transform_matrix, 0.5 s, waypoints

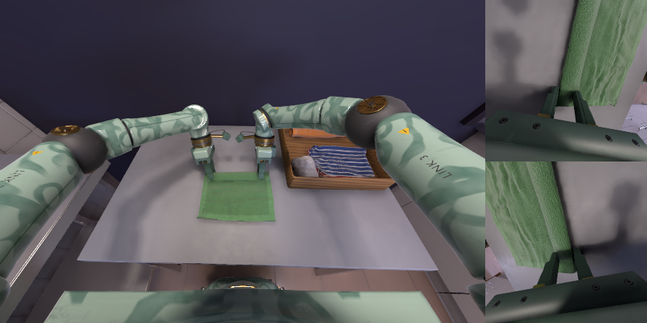R 500 -68 821, -39 3 -92, 92 0 -39, 29. L 498 119 822, -38 -15 -91, -92 0 38, 29. Base. Head 0 52. Camera 153 0 1337, 62 0 -79, 0 -100 0
right matrix: 0.014 0.923 -0.385 0.500 1.000 -0.002 0.030 -0.068 0.027 -0.386 -0.922 0.821; gripper: 0.029
left matrix: 0.058 -0.923 -0.380 0.498 -0.989 -0.001 -0.150 0.119 0.138 0.384 -0.913 0.822; gripper: 0.029
base: 0.000 0.000 0.000
head: 0.000 0.908

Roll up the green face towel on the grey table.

right matrix: 0.014 0.912 -0.409 0.495 1.000 -0.002 0.029 -0.068 0.026 -0.409 -0.912 0.818; gripper: 0.023
left matrix: 0.062 -0.913 -0.403 0.491 -0.989 -0.001 -0.150 0.118 0.136 0.407 -0.903 0.818; gripper: 0.024
head: 0.002 0.907
